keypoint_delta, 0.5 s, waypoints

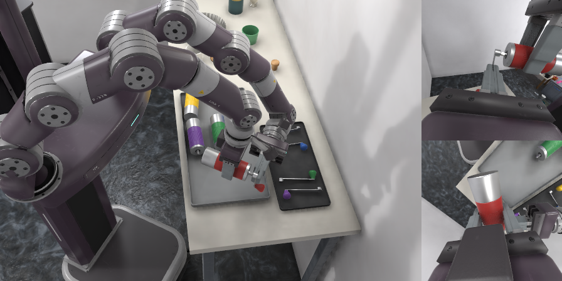R 54 879 605, -8 100 1, 39 2 92, 47. L 123 918 598, -39 7 -92, -92 -9 39, 1. Base. Camera 1092, 0 79 62, 100 0 0

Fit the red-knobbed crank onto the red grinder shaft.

R500499500504501509496500491 L489499505504500498496499501 B500500500
